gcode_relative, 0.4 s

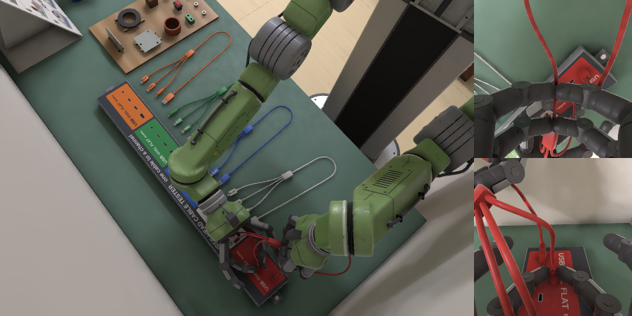R 632 9 69, 22 93 -30, 97 -23 0, 87, tips 18 -46 147, 18 57 147, -18 10 147, -18 -10 147. L 575 42 127, 8 -16 -98, 90 44 0, 0, tips 19 9 131, 18 -5 132, -18 -6 132, -18 8 132. Base. Camera 782 -5 980, -32 -17 -93, -61 79 6

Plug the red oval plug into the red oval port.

T1 G91 G1 X-2.6 Y3.3 Z2.4 A-0.7 B0.2 C0.0 S87.0
T1 M100 (middle) 0.0 -4.9 -2.7
T1 M100 (ring) 0.0 5.1 -3.0
T2 G91 G1 X-0.5 Y-0.5 Z-0.5 A0.0 B0.0 C-0.5 S0.0
